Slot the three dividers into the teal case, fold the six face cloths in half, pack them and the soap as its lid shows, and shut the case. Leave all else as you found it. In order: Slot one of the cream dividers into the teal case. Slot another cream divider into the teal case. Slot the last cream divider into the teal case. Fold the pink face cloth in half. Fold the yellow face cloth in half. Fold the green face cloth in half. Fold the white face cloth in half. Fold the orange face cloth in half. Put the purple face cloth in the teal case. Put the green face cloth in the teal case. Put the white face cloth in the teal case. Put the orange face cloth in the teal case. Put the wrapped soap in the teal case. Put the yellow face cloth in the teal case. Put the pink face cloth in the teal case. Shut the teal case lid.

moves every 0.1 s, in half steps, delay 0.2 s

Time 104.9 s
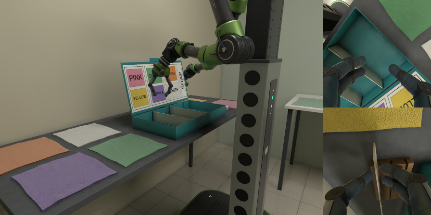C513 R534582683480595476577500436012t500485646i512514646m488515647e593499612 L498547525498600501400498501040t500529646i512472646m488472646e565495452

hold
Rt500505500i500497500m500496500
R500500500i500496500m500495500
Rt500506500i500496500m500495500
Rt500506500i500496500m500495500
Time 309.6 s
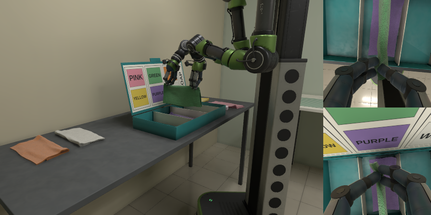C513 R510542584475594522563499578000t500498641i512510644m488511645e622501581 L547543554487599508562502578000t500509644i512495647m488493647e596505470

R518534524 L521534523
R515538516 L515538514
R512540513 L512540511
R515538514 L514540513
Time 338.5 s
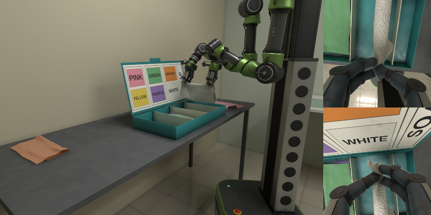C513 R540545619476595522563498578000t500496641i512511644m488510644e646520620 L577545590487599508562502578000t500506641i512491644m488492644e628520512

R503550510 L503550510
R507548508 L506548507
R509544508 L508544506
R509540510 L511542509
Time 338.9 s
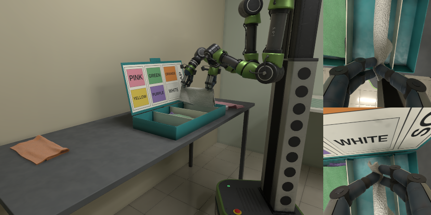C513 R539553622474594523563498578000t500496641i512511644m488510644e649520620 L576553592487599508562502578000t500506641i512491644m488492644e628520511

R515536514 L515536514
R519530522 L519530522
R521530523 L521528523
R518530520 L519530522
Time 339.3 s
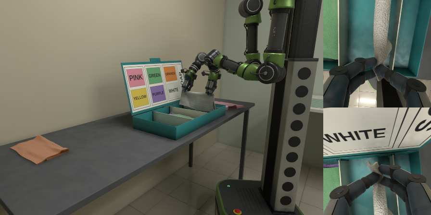C513 R541560624474594523563498578000t500496641i512511644m488510644e653519620 L578561594487599508563502578000t500506641i512491644m488492644e629520510

R511536509 L511536509
R502538499 L502538499
R493538490 L494540487
R489536483 L489538483
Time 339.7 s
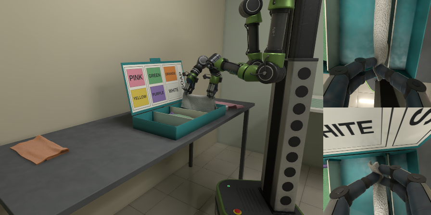C513 R544566627474594523563498578000t500496641i512511644m488510644e655519619 L581566597487599508563502578000t500506641i512491644m488492644e629520510

R485534477 L485534477
R482532474 L482530476
R481530472 L481528472
R482528474 L481530472
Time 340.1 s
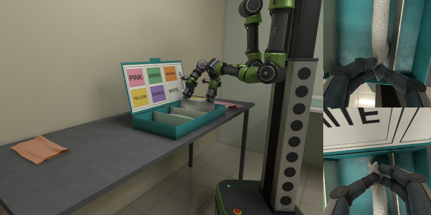C513 R541573624474594523563498578000t500496641i512511644m488510644e653519620 L578573594487599508563502578000t500506641i512491644m488492644e630520509

R482528474 L481530472
R482528474 L481530472
R481528472 L481530472
R481528472 L482530474
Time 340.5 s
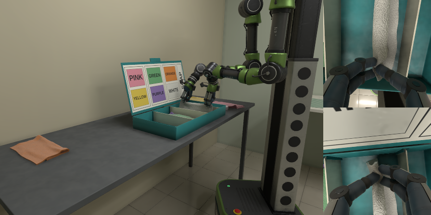C513 R538578619474594523563498578000t500496641i512511644m488510644e649520621 L575578590487599508563502578000t500506641i512491644m488492644e631520509

R481530472 L482530474
R480530475 L482530474
R480530475 L482530474
R482528476 L482528474
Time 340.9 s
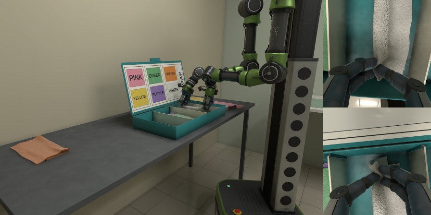C513 R534584615474594523563498578000t500496641i512511644m488510644e644520621 L571584585487599509563502578000t500506641i512491644m488492644e631520509

R486524479 L486524479
R491518484 L489518484
R495510491 L495510491
hold
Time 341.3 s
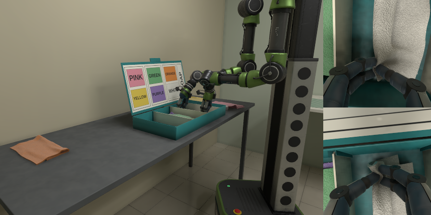C513 R531589611474594523563498578000t500496641i512511644m488510644e641520621 L568589581487599509563502578000t500506641i512491644m488492644e631520509

hold
hold
R499494496 L499494498
R496486495 L497488497
R493478492 L496482493
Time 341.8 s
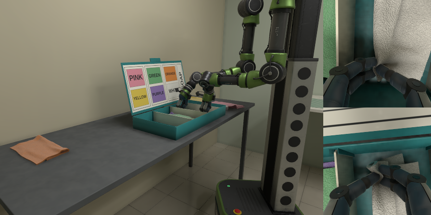C513 R530589610474594523563498578000t500496641i512511644m488510644e640520621 L567589580487599508563502578000t500506641i512491644m488492644e631520509

R492474488 L495480489
R492472486 L495478489
R492472486 L495478489
R493476490 L495482491
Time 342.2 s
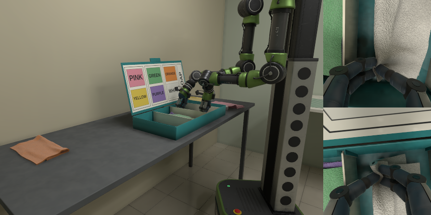C513 R529586608474594523563498578000t500496641i512511644m488510644e639520620 L566587579487599508563502578000t500506641i512491644m488492644e631520509

R493480492 L496486495
L499490496
hold
L502498499
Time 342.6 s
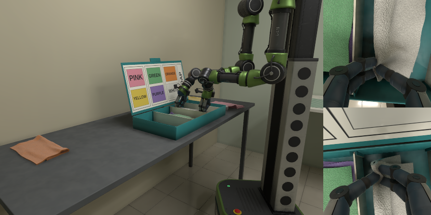C513 R527582607474594523563498578000t500496641i512511644m488510644e638520620 L565584578487599509563502578000t500506641i512491644m488492644e631520509

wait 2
R502498501t500517490i500484493m500484493 L502498501t500482490i500515493m500515493
R505496503t500503498i500494498m500495498 L505498503t500495497i500504498m500504498
R506496505t500487503i500507501m500507501 L506496505t500511503i500491502m500491502
R507496504t500481504i500511502m500512502 L508496506t500517504i500487502m500486502
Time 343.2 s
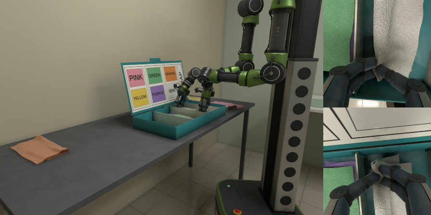C513 R527582607474594523563498578000t500496641i512511645m488510645e638520620 L565583578487599508563502578000t500506641i512491644m488492644e631520509

R506494505t500480504i500512502m500513502 L506494507t500518504i500486502m500485502
R508492506t500489502i500508501m500508501 L506492505t500510502i500492501m500492501
R506488507t500497500i500503500m500503500 L506488505t500503500i500497500
R508484506t500501500 L506484505
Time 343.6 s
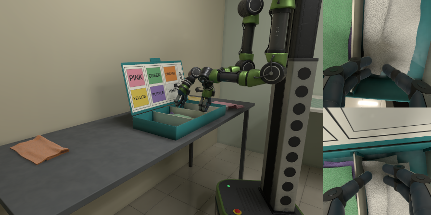C513 R528581607474594523563498578023t500480645i512519646m488519646e639520620 L566583579487599508563502578023t500521645i512480646m488480646e631520509

R505480503 L505480503t500499500
R504476501t500495500i500505500m500505500 L504476501t500505500i500495500m500495500
R504468499t500492500i500508500m500508500 L504468499t500508500i500492500m500492500
R503460497i500507500 L504460499t500507500m500493500
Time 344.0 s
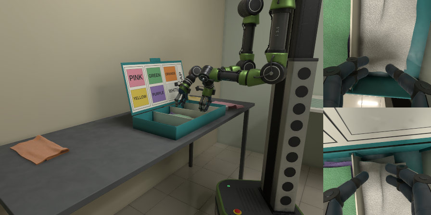C513 R529579608474594523563498578029t500477645i512522646m488522646e640520621 L567580580487599508563502578029t500523645i512477646m488478646e632520509

R505454496m500504500 L505456496i500496500
R508450498499500498500 L507452496
R519444501496500495500 L518440499
R530438504493500492500 L528432502499500498500
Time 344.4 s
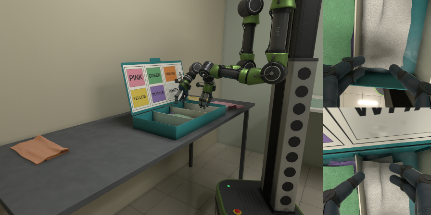C513 R530572608474594523563498578044t500469645i512530647m488530646e641520621 L567573579487599509563502578043t500531645i512470646m488470646e632520508

R538448510491500490500 L533440505
R537466512493500490500 L531460505497500497500
R526484509 L523480506
hold
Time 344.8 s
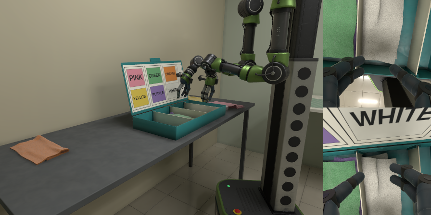C513 R534563609478596519563499578044t500469645i512530647m488530646e643520621 L571563580487599508563502578044t500531645i512470646m488470646e633520507

R504498499499500498500
hold
hold
L502498499
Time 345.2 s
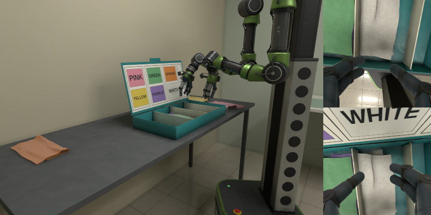C513 R537561610481597518563498578044t500469645i512530647m488530646e643520621 L573562580488599507563502578044t500531645i512470646m488470646e633520507

hold
R503504503501500502500t500505500i500495500m500495500 L504498493
R501512510504500505500 L508500483
R501526518509500508500i500495500 L511500474
R501540525515500510500t500505500i500495500m500495500 L511498467
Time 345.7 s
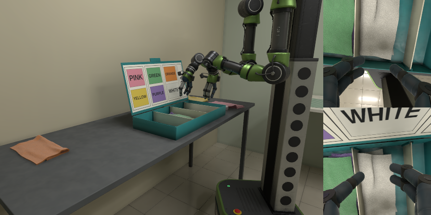C513 R537562610480596518563498578040t500471645i512528647m488528646e644520621 L573561580488599507563502578044t500531645i512470646m488470646e634520506

R503550530519500513500i500495500m500496500 L511498466
R501556533519500515500t500504500i500495500m500496500 L513500467
R501556531519500515500t500504500i500495500m500496500 L511500474
R502558529517500514500t500504500i500495500m500496500 L508500483
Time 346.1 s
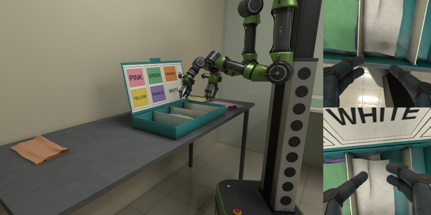C513 R536568614476594525563496578030t500476645i512523647m488523646e647520621 L575561575488599507563502578044t500531645i512470646m488470646e637520504

R503554524514498513500t500504500i500495500m500496500
R504548520509498510500t500504500i500495500m500496500
R505542517507498508500t500504500i500495500m500496500
R506538513506500507500t500504500i500495500m500496500
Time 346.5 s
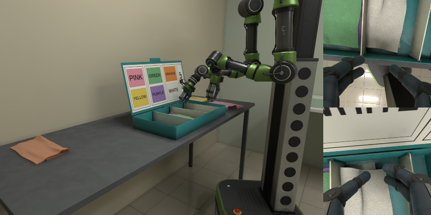C513 R536579620467588534563493577019t500481645i512517647m488518646e651519622 L576561572488599507563502578044t500531645i512470646m488470646e640519503

R507538510504500507500t500504500i500495500m500496500
R507538508504500507500t500504500i500495500m500496500
R506536507t500504500i500495500m500496500
R504534505t500504500i500495500m500495500
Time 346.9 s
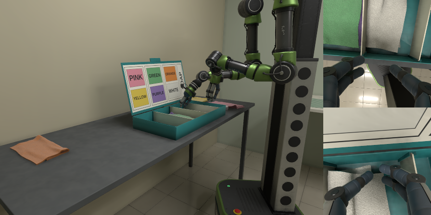C513 R537586622464585537563493577009t500486645i512511647m488514646e652519622 L576561572488599507563502578044t500531645i512470646m488470646e640519503

R502530501t500504500i500495500m500495500
R500524500t500504500m500495500
R500516500t500504500m500495500
R499510498t500505498i500495498m500496498
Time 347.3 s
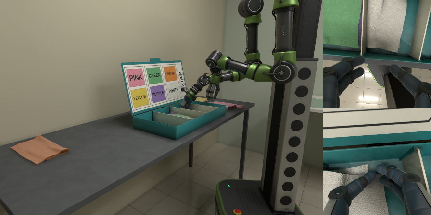C513 R537592623463585538563494577000t500491645i512505647m488508647e652519621 L576561572488599507563502578044t500531645i512470646m488470646e640519503

R497504497t500516491i500486493m500487494
R492504494t500525484i500478488m500480489
R488502493t500526483i500477487m500480489
R485500492t500523485
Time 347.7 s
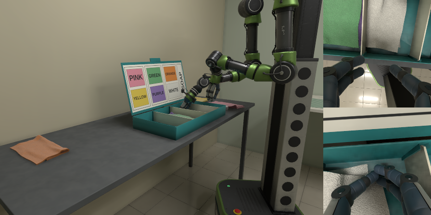C513 R536593623462585538563494577000t500496643i512501645m488503644e650520621 L576561572488599507563502578044t500531645i512470646m488470646e640519503

R483500492i500481488
R483500492
R486500494
Ri500482489
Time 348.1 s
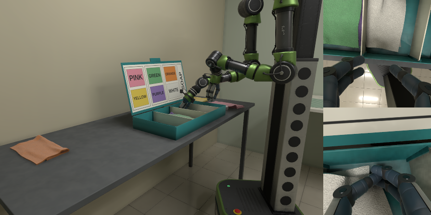C513 R533593621462585538563493577000t500500642i512498644m488501644e647520621 L576561572488599507563502578044t500531645i512470646m488470646e640519503

R495500497
hold
hold
hold
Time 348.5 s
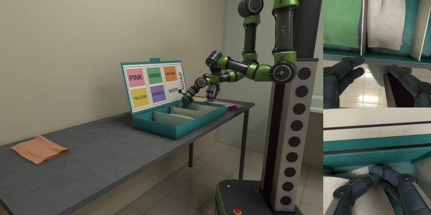C513 R532593621463585538563494577000t500500641i512498644m488501644e646520621 L576561572488599507563502578044t500531645i512470646m488470646e640519503

R499500498500504500500t500520486
R497500497501508502500t500512492i500491494m500491495
R494500493501512502500t500494501i500508500m500506501
R493500492499516502500t500482504i500518502m500517503
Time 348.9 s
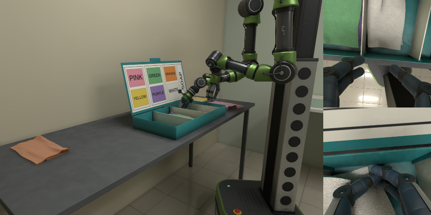C513 R531593620463585539565494576000t500500641i512499644m488501644e646520621 L576561572488599507563502578044t500531645i512470646m488470646e640519503

R493500492499520502500t500481504i500519502m500518503
R491500490499522504500m500518503
R491500490499522504500i500507501m500515502
R491500490501522502500m500512501
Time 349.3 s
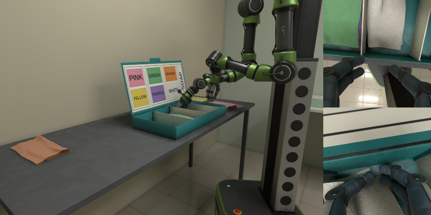C513 R530593619466584542573495569017t500482645i512516646m488515646e643520621 L576561572488599507563502578044t500531645i512470646m488470646e640519503

R494502493505516496500m500509501
R496504495511508488500m500505501
R499506496515502481500t500504499i500497499m500499500
R499506498515500481500t500509497i500493498m500492499
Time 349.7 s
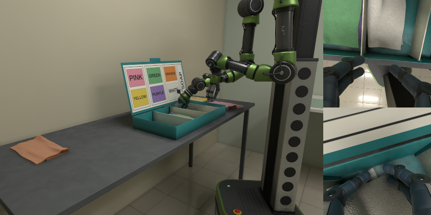C513 R528593618472583547579492561025t500480645i512519647m488525646e639520620 L576561572488599507563502578044t500531645i512470646m488470646e640519503

R502504499510498485500t500515494i500488496m500486497
R505504503506496492500t500517492i500486495m500483495
R509502508503498495500t500511496i500490497m500488497
R512502511t500503500i500497500m500495499
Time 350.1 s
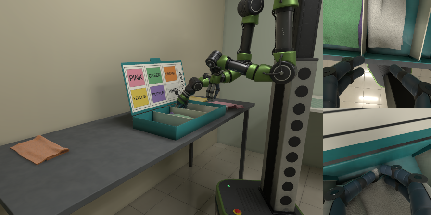C513 R528594618479582553577480561000t500494640i512508643m488514644e634520619 L576561572488599507563502578044t500531645i512470646m488470646e640519503

R515500514501504498500t500497503i500501501m500500501
R517500516503504497500t500496503i500502502
R518500518503506497500t500495503i500503502m500502502
R516502518503506497500t500493503i500506502m500503502
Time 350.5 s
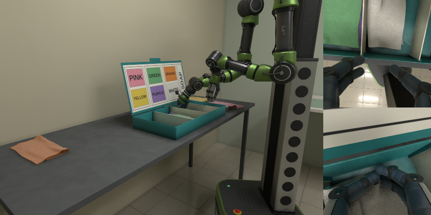C513 R530594620481582554577478560000t500494641i512506644m488510643e635520619 L576561572488599507563502578044t500531645i512470646m488470646e640519503

R516502518503506497500t500492503i500507502m500504503
R518502520503506495500t500493503m500504503
R518502520503506495500t500494503m500504503
R518504518t500494502m500503502
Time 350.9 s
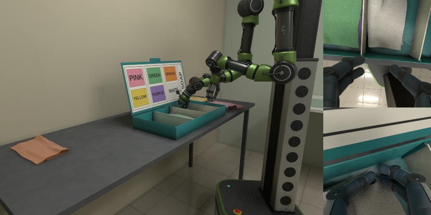C513 R532594622484581556579476557007t500488644i512512646m488512645e636520620 L576561572488599507563502578044t500531645i512470646m488470646e640519503

R515506516t500495502
R514506513
R511500509
R508494506t500496501
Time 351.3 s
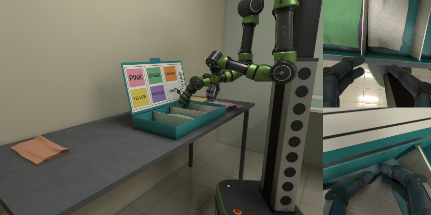C513 R535593625486581557580475555013t500485645i512514646m488515647e637520620 L576561571488599507563502578044t500531645i512470646m488470646e640519503

R505482503m500499500
R503468497500498500500t500493500i500504500m500503499
R504450486490492503500t500485500i500513500m500511499
R508438477478484504500i500515500m500515499
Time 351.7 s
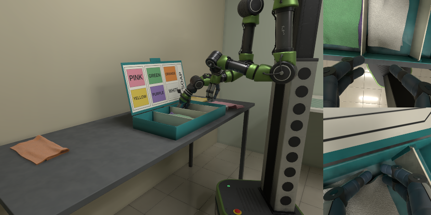C513 R535591625487581557579474555017t500480646i512515646m488515647e639520620 L576562572488599507563502578044t500531645i512470646m488470646e640519503

R508428471470480505500t500492499m500512500
R507424467468478503500t500498499
R504424463469480501500
R504426463470482496500
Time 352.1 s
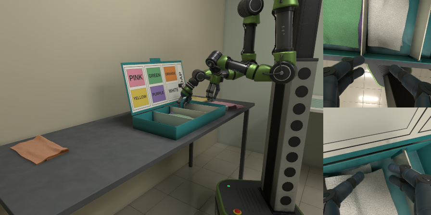C513 R536580620480588543574485566043t500468645i512529646m488529646e645520621 L576561572488599507563502578044t500531645i512470646m488470646e640519503

R503426462473484493500
R503428462475484493500
R502440466479488492500
R501454475485492492500
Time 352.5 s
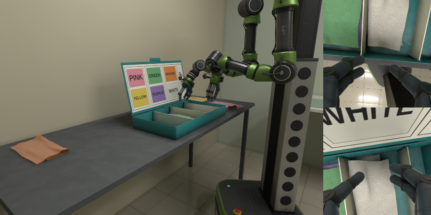C513 R537567613478594525566495575044t500469645i512530646m488530647e646520621 L576561572488599507563502578044t500531645i512470646m488470646e640519503

R502474485492496494500
hold
hold
hold
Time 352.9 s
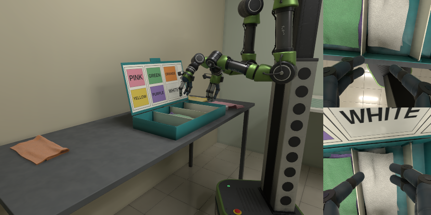C513 R537562610481597518563498578044t500469645i512530646m488530647e643520621 L576561572488599507563502578044t500531645i512470646m488470646e640519503

B501501500
B504505502
B511512505
B520521508
B527530511
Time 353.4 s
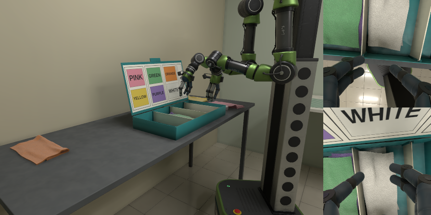C513 R536561609481597517563498578044t500469645i512530646m488530647e642520620 L576561571488599507563502578044t500531645i512470646m488470646e639519502

B533538513
B539543515
B542547517
B543549518
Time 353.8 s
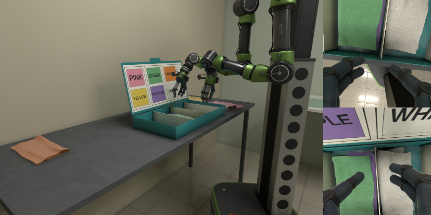C513 R521561592480597517560498580044t500469645i512530646m488530647e624520604 L561561555488599507560502580044t500531645i512470646m488470646e625519486

B544549518
B543548518
B540545517
B535540515
